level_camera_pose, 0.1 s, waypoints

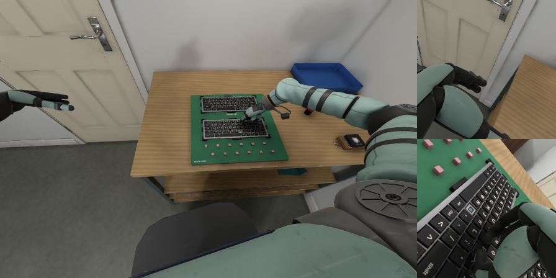R 199 520 418, -1 100 0, -100 -1 -3, 5, tips 15 26 90, 15 50 92, 5 37 55. L -338 257 260, 68 57 46, 70 -33 -63, 81, tips 13 10 103, 18 -89 104, 3 -89 105. Camera 1359, 3 84 54, 100 -3 0
R550630355499600500400499497005t500500500i500500500m500500500 L416564315568557546570467437081t500500500i500500500m500500500

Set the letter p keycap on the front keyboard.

R550631355500600500400500497000t500503498i500496498 L415564315567557547571467438081
